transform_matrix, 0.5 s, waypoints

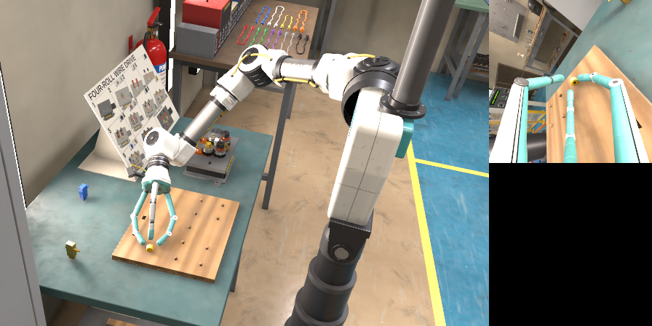R 464 75 41, -32 86 -40, 13 -38 -92, 32, tips 0 -22 199, 20 11 200, -19 11 200. Camera 86 879 918, 17 -80 -57, -95 -29 12
matrix: 0.939 0.132 -0.318 0.464 0.344 -0.377 0.860 0.075 -0.007 -0.917 -0.400 0.041; gripper: 0.032; thumb: 0.000 -0.022 0.199; index: 0.020 0.011 0.200; middle: -0.019 0.011 0.200

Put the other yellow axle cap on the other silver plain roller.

matrix: 0.939 0.327 -0.104 0.459 0.344 -0.896 0.282 0.091 -0.001 -0.301 -0.954 0.065; index: 0.019 0.011 0.200; middle: -0.019 0.011 0.199
